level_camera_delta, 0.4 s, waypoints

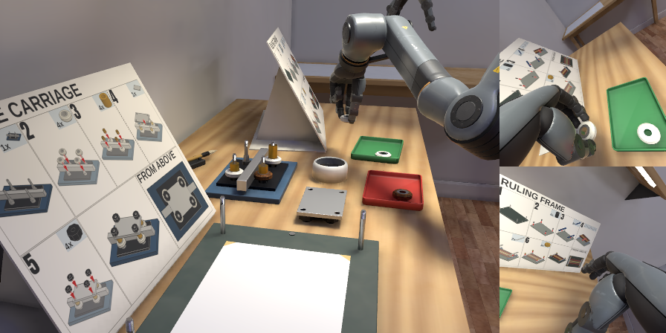R 411 102 1366, 0 100 0, -74 0 68, 96, tips 17 -13 122, 29 106 123, 6 107 125, -18 107 121. L 230 289 1167, 0 100 -1, 12 -1 -99, 29, tips 17 -24 123, 26 -70 125, 6 -70 124, -13 -42 58. Camera 395, 0 34 94, 100 0 0

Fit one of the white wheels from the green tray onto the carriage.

R500500500500500500500 L409500461500507500485t501490498i500506499m500505498r500500500
